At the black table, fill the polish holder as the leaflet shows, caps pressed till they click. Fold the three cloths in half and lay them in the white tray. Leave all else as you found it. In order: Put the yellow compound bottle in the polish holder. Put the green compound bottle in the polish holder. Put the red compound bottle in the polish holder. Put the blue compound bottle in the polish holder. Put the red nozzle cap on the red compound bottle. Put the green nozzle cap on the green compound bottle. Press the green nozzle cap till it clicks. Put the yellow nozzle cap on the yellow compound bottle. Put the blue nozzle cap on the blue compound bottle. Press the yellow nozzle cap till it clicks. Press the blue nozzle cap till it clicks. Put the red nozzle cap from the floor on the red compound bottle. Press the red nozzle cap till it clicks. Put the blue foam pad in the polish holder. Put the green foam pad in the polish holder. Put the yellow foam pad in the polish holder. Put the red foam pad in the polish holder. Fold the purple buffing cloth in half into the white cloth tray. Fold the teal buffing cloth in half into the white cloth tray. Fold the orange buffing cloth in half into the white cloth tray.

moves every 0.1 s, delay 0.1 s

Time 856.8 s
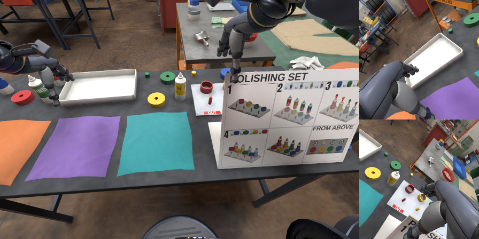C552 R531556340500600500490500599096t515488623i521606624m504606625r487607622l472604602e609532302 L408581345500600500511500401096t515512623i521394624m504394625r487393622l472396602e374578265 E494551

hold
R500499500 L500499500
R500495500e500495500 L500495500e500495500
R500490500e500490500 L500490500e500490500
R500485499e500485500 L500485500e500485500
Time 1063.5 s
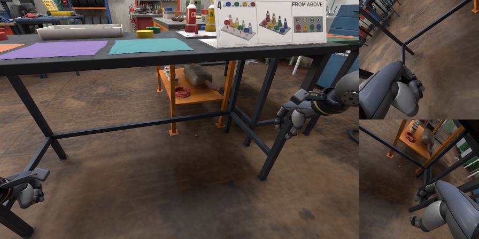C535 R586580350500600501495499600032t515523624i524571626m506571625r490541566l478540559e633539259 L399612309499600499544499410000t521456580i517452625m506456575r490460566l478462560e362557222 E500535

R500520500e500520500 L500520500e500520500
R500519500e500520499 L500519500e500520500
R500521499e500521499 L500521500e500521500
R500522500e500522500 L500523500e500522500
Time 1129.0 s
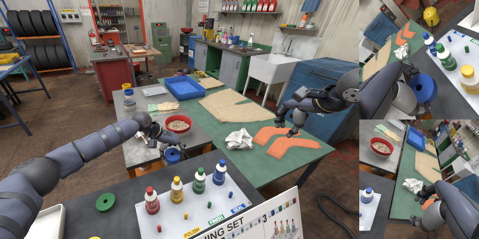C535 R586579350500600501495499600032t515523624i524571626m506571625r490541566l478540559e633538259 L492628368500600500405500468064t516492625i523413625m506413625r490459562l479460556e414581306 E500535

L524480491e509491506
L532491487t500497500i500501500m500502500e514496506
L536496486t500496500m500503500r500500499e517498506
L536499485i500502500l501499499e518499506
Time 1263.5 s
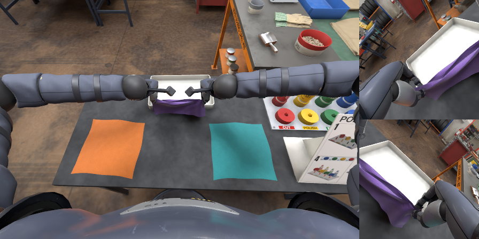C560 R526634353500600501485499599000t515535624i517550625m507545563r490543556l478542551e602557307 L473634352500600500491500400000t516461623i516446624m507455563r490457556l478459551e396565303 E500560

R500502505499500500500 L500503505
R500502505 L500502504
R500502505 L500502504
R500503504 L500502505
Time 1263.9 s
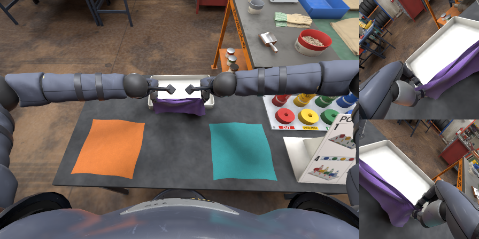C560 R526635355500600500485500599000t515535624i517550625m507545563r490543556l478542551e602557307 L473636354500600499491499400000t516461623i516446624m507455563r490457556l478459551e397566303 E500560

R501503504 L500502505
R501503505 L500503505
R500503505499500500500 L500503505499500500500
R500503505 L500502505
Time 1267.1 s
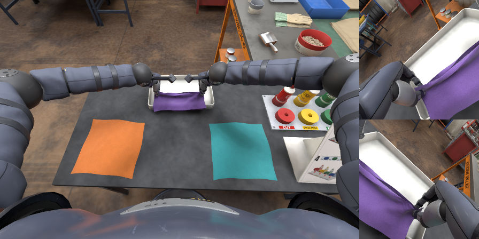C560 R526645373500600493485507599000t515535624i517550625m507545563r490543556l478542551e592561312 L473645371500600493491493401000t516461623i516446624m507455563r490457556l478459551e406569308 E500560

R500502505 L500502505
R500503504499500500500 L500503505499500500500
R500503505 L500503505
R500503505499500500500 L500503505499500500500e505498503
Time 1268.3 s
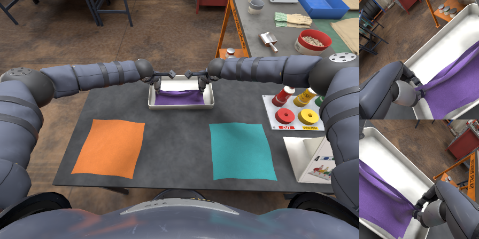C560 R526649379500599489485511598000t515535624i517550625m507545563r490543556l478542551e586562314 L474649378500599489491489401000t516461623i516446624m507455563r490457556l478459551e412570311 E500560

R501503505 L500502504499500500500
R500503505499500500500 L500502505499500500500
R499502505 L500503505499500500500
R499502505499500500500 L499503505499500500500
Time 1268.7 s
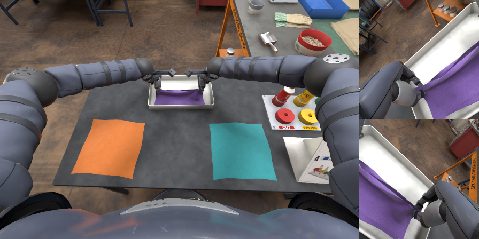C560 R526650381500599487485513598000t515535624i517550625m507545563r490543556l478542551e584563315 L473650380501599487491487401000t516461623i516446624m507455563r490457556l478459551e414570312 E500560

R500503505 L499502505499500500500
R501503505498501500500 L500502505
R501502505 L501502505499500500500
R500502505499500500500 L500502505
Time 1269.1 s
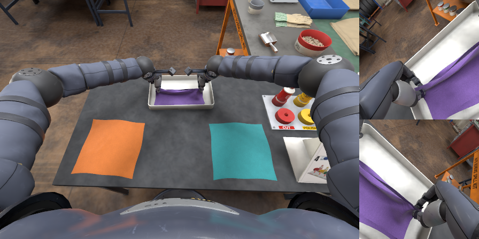C560 R526652384500599485485515598000t515535624i517550625m507545563r490543556l478542551e582565316 L473652382500599485491486401000t516461623i516446624m507455563r490457556l478459551e416571312 E500560

R500503505 L499502505499500500500
R500502505499500499500 L500503505
R500502505 L500503505499500500500
R500502505499500500500 L500502505
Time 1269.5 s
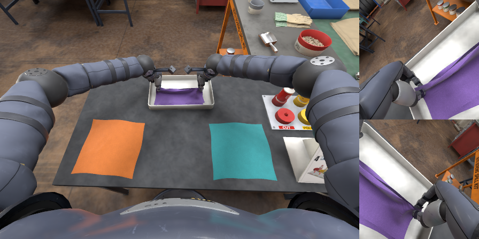C560 R526652386501599484485516598000t515535624i517550625m507545563r490543556l478542551e579566316 L473653384501599484491484402000t516461623i516446624m507455563r490457556l478459551e418572313 E500560

R500503505 L499502505499500500500
R500503505499500500500 L500503505
R500502505 L500502505499500500500
R500501506499500500500 L500502505
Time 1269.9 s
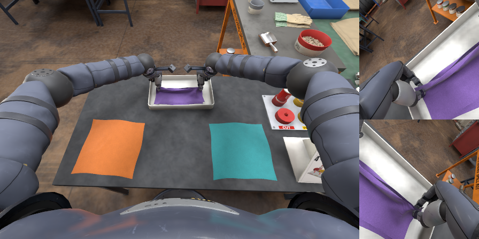C560 R526654388501598482485517597000t515535624i517550625m507545563r490543556l478542551e576567316 L473654386501598482491483402000t516461623i516446624m507455563r490457556l478459551e421573313 E500560

R500502506 L500502505
R500502505 L500502505499500500500
R500502505499500500500 L500502506
R500502505 L500502505
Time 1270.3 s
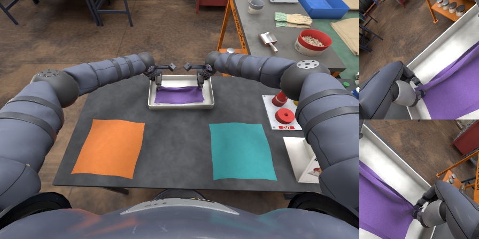C560 R526655390501598482485518597000t515535624i517550625m507545563r490543556l478542551e574569317 L473655389501598481491481402000t516461623i516446624m507455563r490457556l478459551e424574314 E500560

R500502505499500500500 L500502505499500500500
R500502505 L500502505
R500502504 L500502504
R500501503 L500501502
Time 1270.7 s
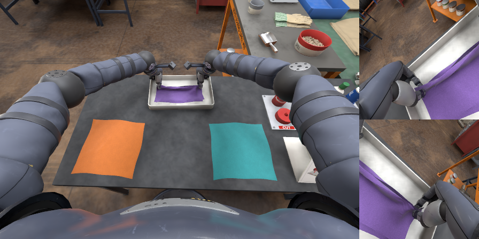C560 R526656392501598480485520597000t515535624i517550625m507545563r490543556l478542551e570571317 L473656391501598480491480402000t516461623i516446624m507455563r490457556l478459551e427575314 E500560

R500500501 L500500501
hold
R500500499499500500500
hold
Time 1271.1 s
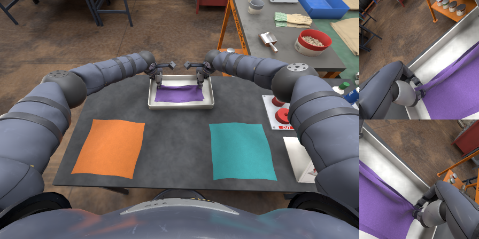C560 R526656393501598480485520597000t515535624i517550625m507545563r490543556l478542551e569571317 L473656391501598480491480402000t516461623i516446624m507455563r490457556l478459551e428575314 E500560

R500500500
hold
hold
R500500501 L500499501499500500500
R500500503t503521492i503482491m500499502r500499502l501499501 L500500503t502482492i503517492m500500502r500500502l500500501
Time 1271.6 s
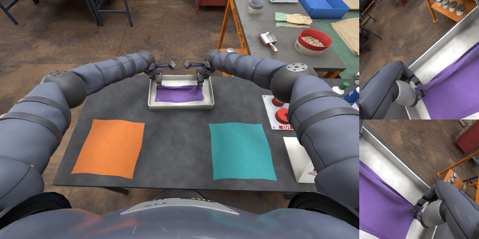C560 R526656393501598479485521597000t515535624i517550625m507545563r490543556l478542551e569571317 L473656391501598480491480402000t516461623i516446624m507455563r490457556l478459551e428575314 E500560

R500500504t501506498i500500498m500498507r500498504l500499503 L500500504t500498498i500501498m500502504r500501504l501501505
R500500504t501493500i498515500m500500508r500498508l501497506 L500500503t498510501i497489501m500502508r500502508
R500500503t500491500i497517500m499501507r500499505l501498507 L500500503t498513501i495487501m499501509r500501505l501502506
R500499503t500489501i498516500m499500505 L500500503t499513502i497488502m499500506
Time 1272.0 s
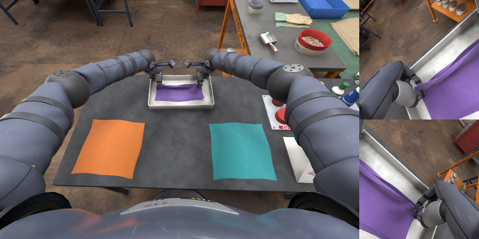C560 R526656394501598479485521597000t515536623i517554624m507543569r490541560l478540554e567572317 L473656393501598479491479403000t516462623i517444624m507457567r490459560l479460555e430575315 E500560

R500499503t500495501i499506501r500500502l500500502 L500500503t500506500i499495500r500500502
R500500503r500500502l500500501 L500500503t500501500i500499500m500499501r500500502l500500502
R500500502t500501500m500500501r500500502 Lr500500502
hold
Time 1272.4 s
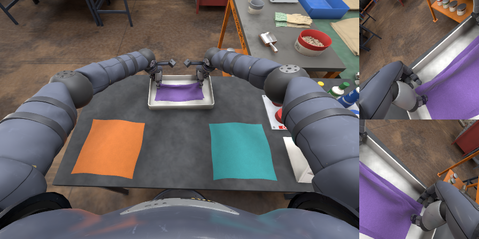C560 R526656396501598479485521597015t515526624i515568626m506544574r490541564l479539559e565573317 L473656394501598479491479403014t515474624i515433625m506457574r490459564l479461559e432576315 E500560

L500499500r500501501
hold
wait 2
R500498502t500497500i500502499 L500498501t500503500i500497500
R500496503 L500496503
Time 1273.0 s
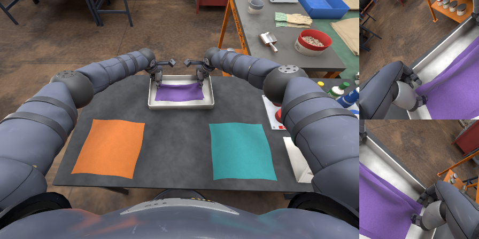C560 R526656396501598479485521597014t515527624i515568626m506544574r490541565l479539559e565573317 L473656394501598479491479403014t515474624i515433625m506456574r490460566l479461560e432576315 E500560

R500493504i500502500 L500494505
R500492505501500500500 L500492505501500500500
R500489503502500500500 L501489503502500500500
R500487500503500500500e512487503 L500487500503500500500e488489503
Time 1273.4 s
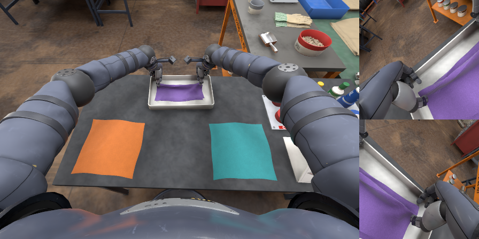C560 R526653398501598480485520597017t515524624i515569625m506544574r490541565l479539559e564572317 L473653396501598480491480402018t515476624i515430625m506456574r490460566l479461560e433575316 E500560

R500487498503500500500 L500486498503500500500
R500486497503500500500 L500486497503500500500
R500486497503500500500 L501486497503500500500
R500487498503500500500 L500487498503500500500
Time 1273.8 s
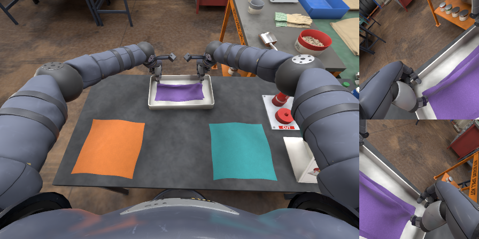C560 R526647397501599485485515598018t515524624i515570626m506544574r490541565l479539559e569566318 L473647396501599485491485402018t515476624i515430625m506456574r490460566l479461560e428570316 E500560

R500488498503500501500 L501488498503500500500
R500489497502500501500 L500489498503500500500
R501491498502500500500 L501492498
R500494499 L500494499501500500500
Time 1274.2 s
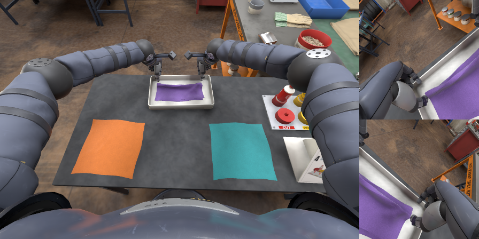C560 R526642397500599489485511598018t515524624i515570626m506544574r490541565l479539559e575563318 L473642395501599489491489401018t515476624i515430625m506456574r490460566l479461560e423567316 E500560

R500497500
L500499500
hold
hold
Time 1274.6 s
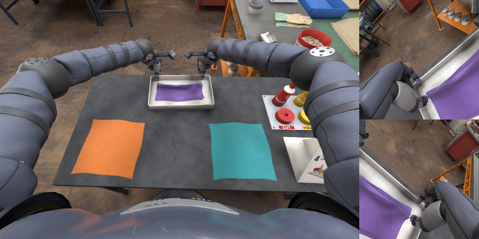C560 R526641397500599490485510598018t515524624i515570626m506544574r490541565l479539559e576561318 L473641395501599490491490401018t515476624i515430625m506456574r490460566l479461560e422567315 E500560

R500500499 L500501500
L500504500499500500500
L500507499498500500500
L501508499497500500500
L500510500497500500500
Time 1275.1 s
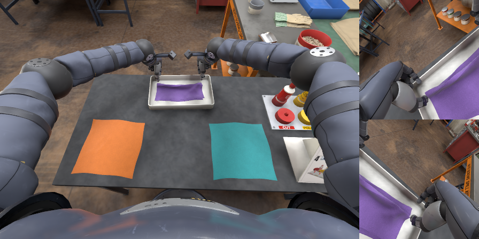C560 R526641397500599490485510598018t515524624i515570626m506544574r490541565l479539559e576561318 L474643395501599488491488401018t515476624i515430625m506456574r490460566l479461560e423567316 E500560

L500511500497501500500
L500512500497501500500
L500511500496500500500
L500512500
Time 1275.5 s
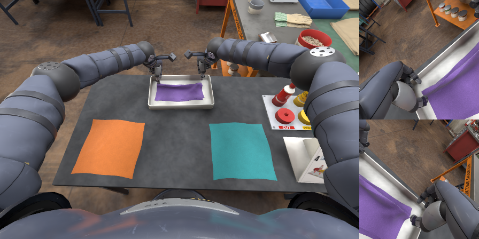C560 R526641396500599490485510598018t515524624i515570626m506544574r490541565l479539559e576561318 L474647395501599483490484402018t515476624i515430625m506456574r490460566l479461560e427570316 E500560

L501511499498500500500
L500510499
L500509500
L500508500
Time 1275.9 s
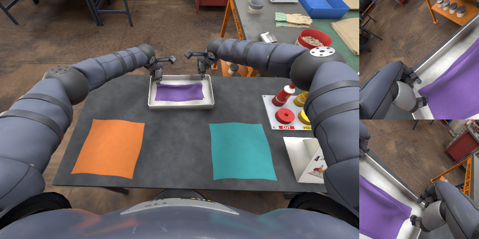C560 R526641396500599490485510598018t515524624i515570626m506544574r490541565l479539559e576561318 L474652394501598480490480403018t515476624i515430625m506456574r490460566l479461560e431573315 E500560

L500505500
hold
hold
hold
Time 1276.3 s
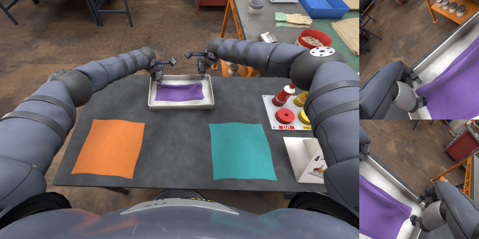C560 R526641396500599490485510598018t515524624i515570626m506544574r490541565l479539559e576561318 L474654394501598480490480402018t515476624i515430625m506456574r490460566l479461560e432575315 E500560

L499500499t500495500i500505500
hold
L500500500t500495500i500505500
Lt500496500i500505500
Lt500496500i500505500
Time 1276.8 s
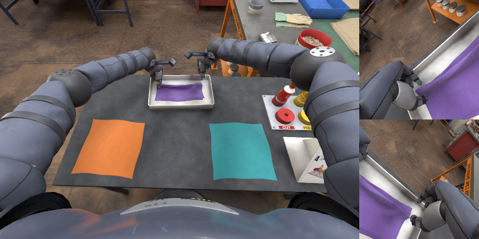C560 R526641396500599490485510598018t515524624i515570626m506544574r490541565l479539559e576561318 L474654394500598480490480402011t515472624i516435626m506456574r490460566l479461560e432575315 E500560

Lt500496500i500506500
Lt500496500i500506500
Lt500496500i501506500
Lt500496500i501506500
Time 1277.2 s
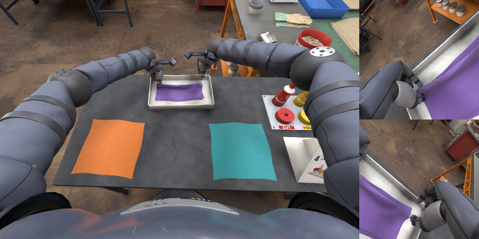C560 R526641396500599490485510598018t515524624i515570626m506544574r490541565l479539559e576561318 L474654394500598480490480402003t515467624i516441626m506456574r490460566l479461560e432575315 E500560

Lt500496500i501506500
Lt500496500i501506499
Lt500496500i501507498
Lt500494500
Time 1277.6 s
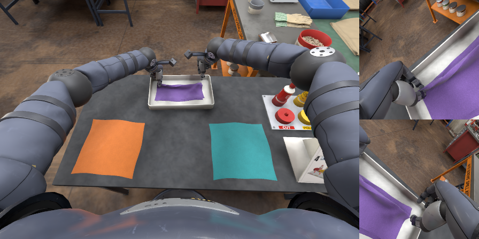C560 R526641396500599490485510598018t515524624i515570626m506544574r490541565l479539559e576561318 L474654394500598480490480402000t515463625i517448626m506456574r490460566l479461560e432575315 E500560

Lt500496499i500502499
Lt501488496i502510496m500500499r500500499l500500499
Lt501480492i503519492m500500497r500500497l500500497
Lt502473489i504524488l501500497
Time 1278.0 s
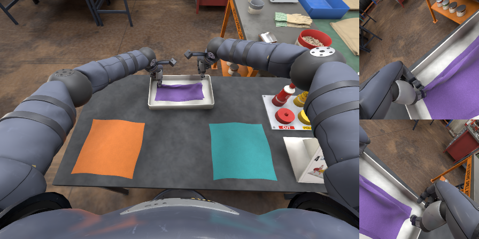C560 R526641396500599490485510598018t515524624i515570626m506544574r490541565l479539559e576561318 L474654394500598480490480402000t515464625i517450625m506456574r490460566l479461560e432575315 E500560

Lm500500497r500500497
Lm500500497r500500497l501499497
Lt502474490i504524488m500500497
Lm500500497r500500497l500500498
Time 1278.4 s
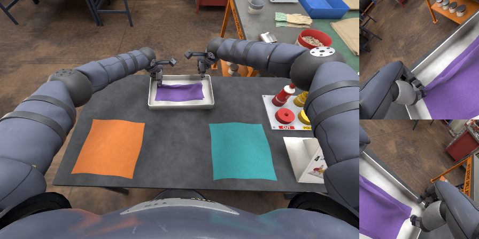C560 R526641396500599490485510598018t515524624i515570626m506544574r490541565l479539559e576561318 L474654394500598480490480402000t516463625i517449625m506456570r490460562l479461556e432575315 E500560

Lm500500497r500499497l500500498
Lm500500497l500500498
Lm500500497r500499498l500499498
Lm500500497r499499498l500499498
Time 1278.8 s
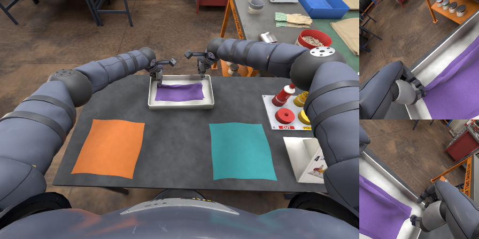C560 R526641396500599490485510598018t515524624i515570626m506544574r490541565l479539559e576561318 L474654394500598480490480402000t516462625i517449625m506456566r490459558l479460553e432575315 E500560

Lm500499498
Lr500499499l500499499
Lm500499499r500498499
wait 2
L500498500
L500497501
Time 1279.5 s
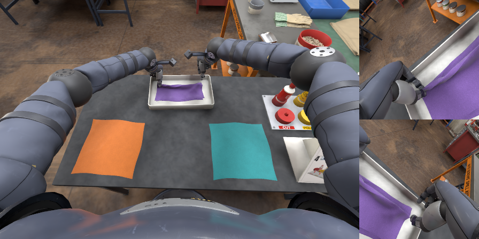C560 R526641396500599490485510598018t515524624i515570626m506544574r490541565l479539559e576561318 L474654394500598480490480402000t516462625i517449625m506455563r490457556l478458551e432575315 E500560

L500495502
L500493502
L500492502
L500491502
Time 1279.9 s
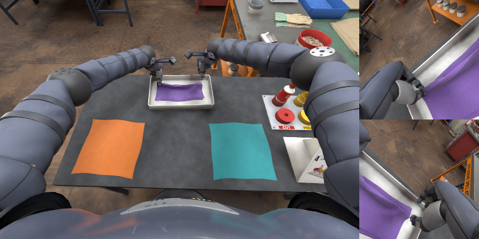C560 R526641396500599490485510598018t515524624i515570626m506544574r490541565l479539559e576561318 L474653395500598480490480402000t516462625i517449625m506455563r490457556l478458551e432574316 E500560

L500491502
L500491502e500493503
L500492502e501494503
L500493502e501495503
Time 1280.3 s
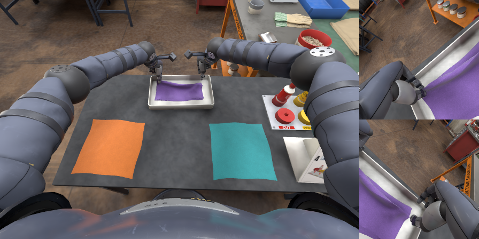C560 R526641396500599490485510598018t515524624i515570626m506544574r490541565l479539559e576561318 L474649396501598480491480402000t516462625i517449625m506455563r490457556l478458551e431572316 E500560

L500495501
L500496501
hold
hold
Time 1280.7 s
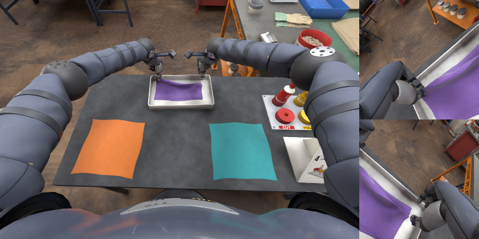C560 R526641396500599490485510598018t515524624i515570626m506544574r490541565l479539559e576561318 L474646397501598480490480402000t516462625i517449625m506455563r490457556l478458551e431570317 E500560

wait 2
L500501501
L500503502
L501504502
L501505502
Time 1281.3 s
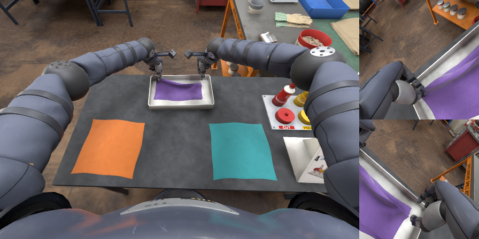C560 R526641397500599490485510598018t515524624i515570626m506544574r490541565l479539559e576561318 L474647397500598480490480402000t516462625i517449625m506455563r490457556l478458551e432570317 E500560

L501505502
L500505501
L500505502
L500505502
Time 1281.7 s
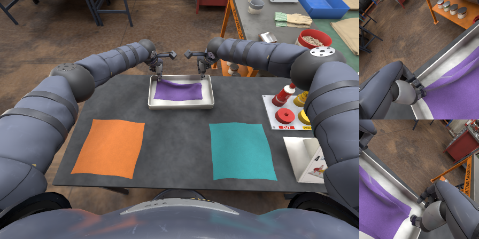C560 R526641396500599490485510598018t515524624i515570626m506544574r490541565l479539559e576561318 L474649398500598480491480403000t516462625i517449625m506455563r490457556l478458551e435572317 E500560

L501505502
L500506502
L500506502
L501505502
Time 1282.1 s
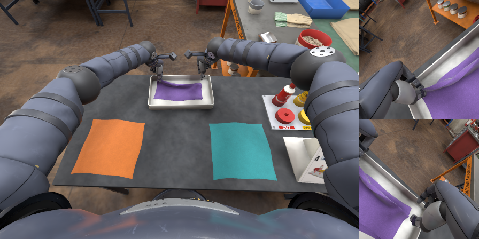C560 R526641396500599490485510598018t515524624i515570626m506544574r490541565l479539559e576561318 L474651399501598480490480402000t516462625i517449625m506455563r490457556l478458551e438573316 E500560

L501505502
L500505502
L500505502
L500505502
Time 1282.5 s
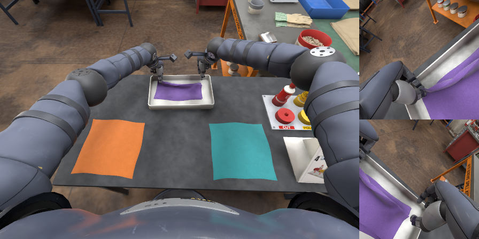C560 R526641396500599490485510598018t515524624i515570626m506544574r490541565l479539559e576561318 L474654400501598480490480403000t516462625i517449625m506455563r490457556l478458551e442575316 E500560

L501505502
L500504501
L500503500
hold
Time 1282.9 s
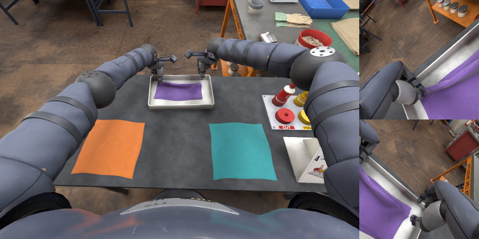C560 R526641396500599490485510598018t515524624i515570626m506544574r490541565l479539559e576561318 L474656401501598480490480403000t516462625i517449625m506455563r490457556l478458551e447576316 E500560

hold
hold
L500500501
hold
